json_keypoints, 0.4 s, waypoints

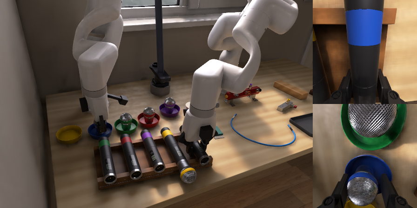R 270 -326 54, -18 3 -98, 98 9 -18, 56. L 480 -29 42, -2 3 -100, 1 100 3, 41. Camera 1023 -362 585, -81 27 -52, 30 95 4
{"right": {"points": [291.6, -330.0, 172.4, 232.7, -329.5, 61.3, 306.7, -322.3, 47.7]}, "left": {"points": [482.5, -32.9, 162.1, 479.9, 1.0, 43.1, 479.2, -59.7, 41.3]}}

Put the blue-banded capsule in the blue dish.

{"right": {"points": [291.6, -330.0, 172.4, 229.6, -329.6, 61.8, 309.2, -321.9, 47.2]}, "left": {"points": [481.1, -31.8, 163.7, 479.9, 9.7, 44.6, 479.3, -67.9, 42.8]}}
